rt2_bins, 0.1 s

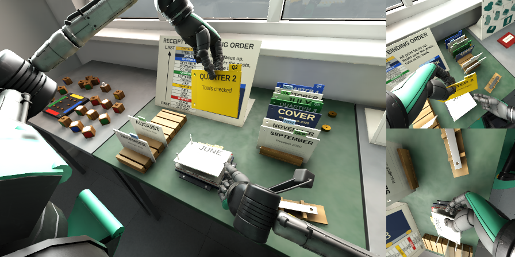R 390 178 814, 57 78 -27, -2 -31 -95, 14, tips 15 32 124, 24 61 126, 6 62 125, -10 39 64, -22 40 58. L 487 279 1029, -35 -42 -84, -93 6 36, 0, tips 15 -40 124, 24 -52 126, 6 -53 125, -10 -42 56, -22 -42 51. Base. Head 38 36. Camera 151 54 1240, 52 50 -69, 60 -79 -12

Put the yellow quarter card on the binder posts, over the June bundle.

0 129 128 133 130 117 130 216 128 128 128 128 128 128 128 128 128 128 129 128 128 128 128 129 119 129 125 132 128 255 128 128 128 128 128 128 128 128 128 128 128 128 128 128 128 128 128 128 128 128
